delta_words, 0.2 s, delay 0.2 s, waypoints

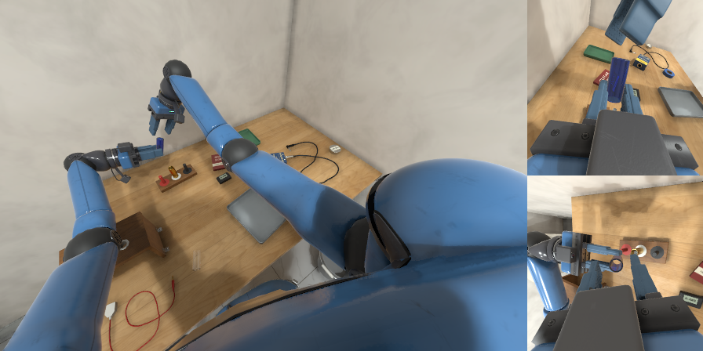R -381 399 540, -57 82 -10, 54 46 71, 46. L -410 469 508, 81 23 54, 58 -11 -81, 24. Base. Camera 1438, 0 78 63, 100 0 0

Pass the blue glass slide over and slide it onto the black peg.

R left 6 down 16 near 6 tipaway 0 L right 0 tipaway 0 close 24 B500500500
